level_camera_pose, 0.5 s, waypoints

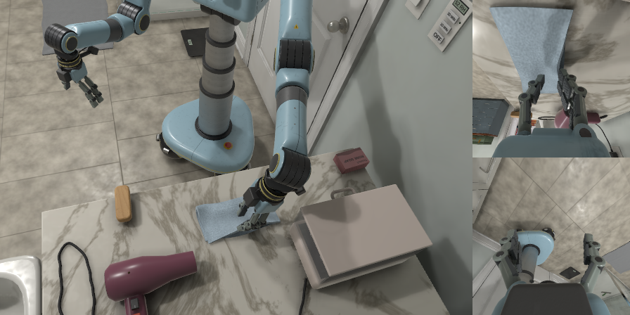R -421 904 823, 0 100 0, -88 0 47, 104. L 105 798 354, -29 95 -8, 31 2 -95, 26. Camera 1694, 9 83 56, 99 -11 0
R395726456500600500412500547104 L526699339471595492531502405026

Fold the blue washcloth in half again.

L525691341486599493548501412080
